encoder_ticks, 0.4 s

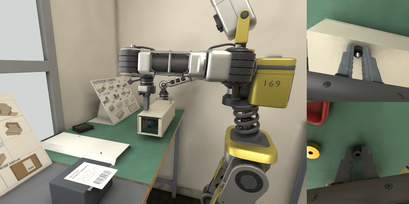R joints 75 52 -94 78 -84 76 74, 465 -303 18, -14 16 -98, -77 -63 1, 15. L joints 92 18 -94 92 -88 86 83, 436 22 147, 0 -1 -100, 15 -99 1, 15. Torso joints 460. Base. Camera 49 733 368, 43 -87 -23, -90 -44 2
2900,2640,977,2935,1097,2909,2895,15,3094,2250,979,3096,1046,3030,2990,15,460,0,0,2048

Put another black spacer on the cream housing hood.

2987,2679,994,3019,1123,2997,2950,10,3116,2254,995,3098,1070,3056,2988,30,460,0,0,2048
